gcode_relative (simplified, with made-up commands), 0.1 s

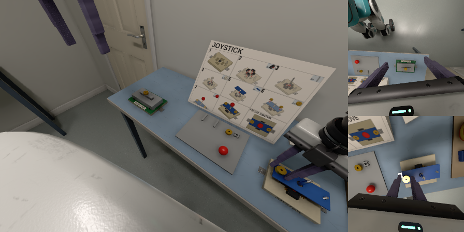R 395 -204 65, 0 0 -100, -53 -85 1, 33. L 355 415 330, 0 0 -100, 0 100 0, 128. Base. Camera 140 35 446, 59 30 -75, 45 -89 0

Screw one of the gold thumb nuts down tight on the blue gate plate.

T1 G91 G1 X0.0 Y0.2 Z0.5 A0.0 B-0.1 C7.1 S12.3
